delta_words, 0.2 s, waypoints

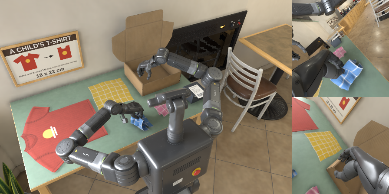R 32 955 1129, 0 100 0, -81 0 58, 39, tips 15 20 124, 21 74 125, 4 74 125, -13 74 122, -28 76 109. L 8 1080 902, 27 95 16, -82 31 -48, 0, tips 15 -39 125, 21 -52 126, 3 -53 126, -12 -47 122, -28 -49 109. Base. Camera 1157, 3 71 70, 100 -4 0

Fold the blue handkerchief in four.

R open 1t500500500i500500500m500500500r500500500l500500500 L left 15 down 16 near 11 tipaway 1 tipright 2t502484494i499509496m501503498r500500500l500499500 B500500500
